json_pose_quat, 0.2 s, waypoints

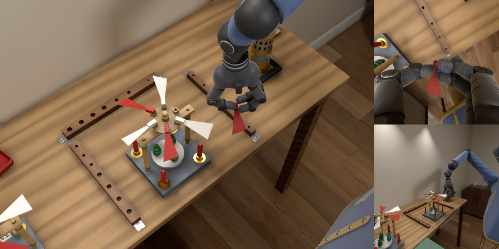R 537 -107 1003, -8 -7 -99, -71 -70 11, 4, tips 0 -16 159, 15 10 160, -15 12 160. Base. Camera 192 506 1972, 35 -42 -84, -76 -64 0
{"arm": {"position": [0.537, -0.107, 1.003], "rotation": [0.048, 0.922, -0.384, -0.023], "gripper": 0.004, "thumb": [0.000, -0.016, 0.159], "index": [0.015, 0.010, 0.160], "middle": [-0.015, 0.012, 0.160]}, "base": [0.000, 0.000, 0.000]}

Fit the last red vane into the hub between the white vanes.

{"arm": {"position": [0.548, -0.090, 1.030], "rotation": [0.051, 0.970, -0.239, -0.015], "gripper": 0.000, "thumb": [0.000, -0.012, 0.157], "index": [0.015, 0.007, 0.158], "middle": [-0.015, 0.008, 0.158]}}
